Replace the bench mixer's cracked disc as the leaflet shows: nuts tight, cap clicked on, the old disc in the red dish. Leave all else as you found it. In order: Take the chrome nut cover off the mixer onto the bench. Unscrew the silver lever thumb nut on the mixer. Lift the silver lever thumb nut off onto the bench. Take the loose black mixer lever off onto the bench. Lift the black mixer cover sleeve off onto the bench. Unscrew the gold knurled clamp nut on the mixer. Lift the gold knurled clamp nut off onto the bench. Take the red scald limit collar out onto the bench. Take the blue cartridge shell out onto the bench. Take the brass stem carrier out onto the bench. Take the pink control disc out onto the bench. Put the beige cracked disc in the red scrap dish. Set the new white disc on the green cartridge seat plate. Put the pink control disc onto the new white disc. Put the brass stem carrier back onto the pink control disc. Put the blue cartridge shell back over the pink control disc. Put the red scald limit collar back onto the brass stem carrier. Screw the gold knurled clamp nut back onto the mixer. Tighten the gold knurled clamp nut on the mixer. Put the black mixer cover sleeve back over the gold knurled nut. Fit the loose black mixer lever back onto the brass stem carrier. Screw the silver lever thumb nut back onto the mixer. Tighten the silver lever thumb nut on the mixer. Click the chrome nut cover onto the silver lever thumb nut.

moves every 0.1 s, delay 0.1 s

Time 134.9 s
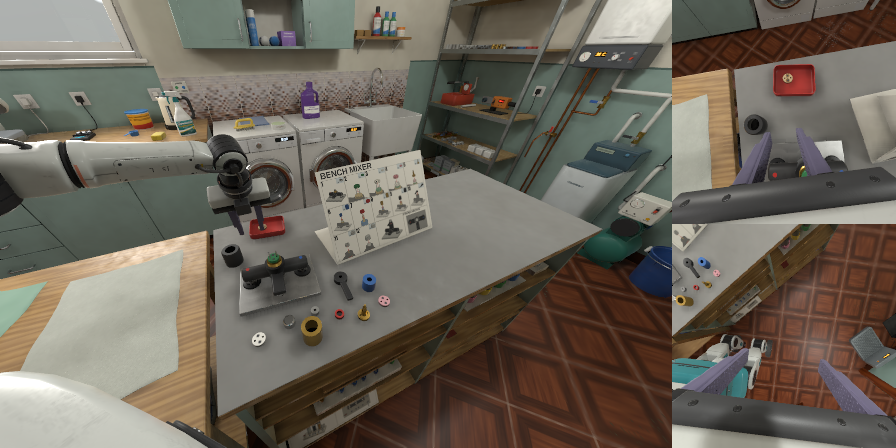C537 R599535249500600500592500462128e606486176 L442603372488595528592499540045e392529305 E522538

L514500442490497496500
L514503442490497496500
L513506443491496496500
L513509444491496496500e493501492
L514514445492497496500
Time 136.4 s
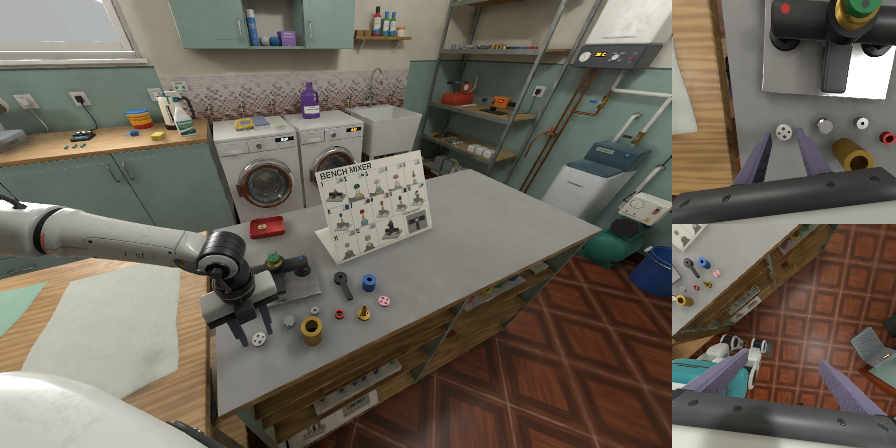C537 R599535249500600500592500462128e606486176 L456634315499600500587501550045e388538301 E522538

hold
L500501500
L500505501
L499510501
L499512500
L500510500
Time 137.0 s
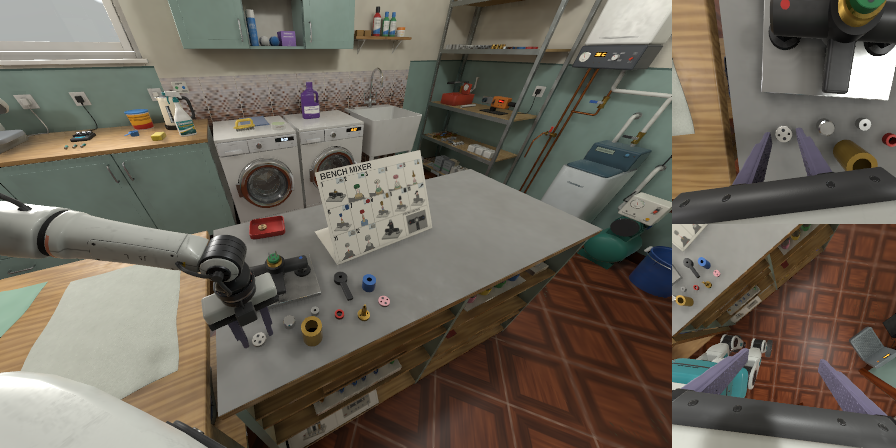C537 R599535248500600500592500462128e606486176 L455637315500600500587500550045e388539302 E522538

L500505500
hold
L500500500
L500500500500500500483
hold
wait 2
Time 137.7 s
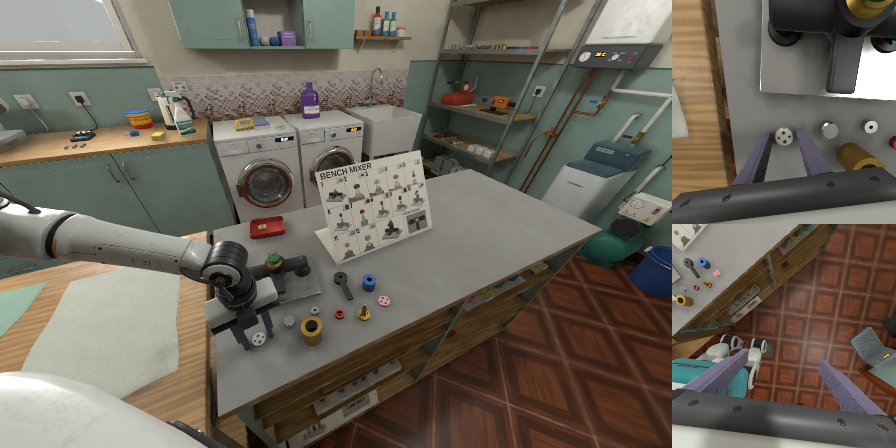C537 R599535248500600500592500462128e606486176 L456639315500600500587500550045e389540302 E522538

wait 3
L500500500500500500495
hold
hold
L500490501500501500500
L500478502
L501466507500502500500
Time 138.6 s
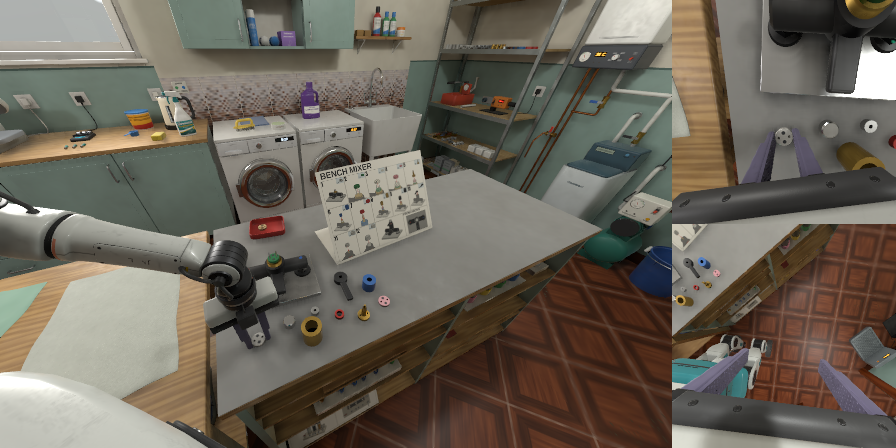C537 R599535248500600500592500462128e606486176 L456635315500600500587500549031e387539301 E522538

L501459514500503500500
L501458524500504500500
L502461532500505500500
L503466539500505500500
L503472544500505501500
